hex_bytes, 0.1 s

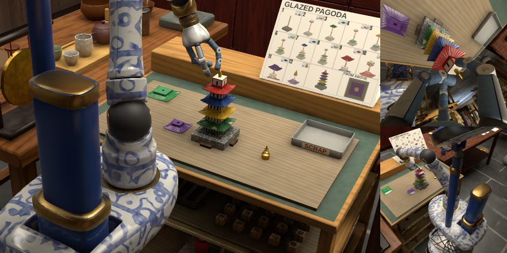R 85 732 1628, 39 89 -23, 77 -45 -44, 40, tips 0 16 123, 29 17 147, -30 17 147. Base. Camera 1777, 2 50 87, 100 -4 0

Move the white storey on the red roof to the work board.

806810876800800800B75800800800800800800800800800800800800
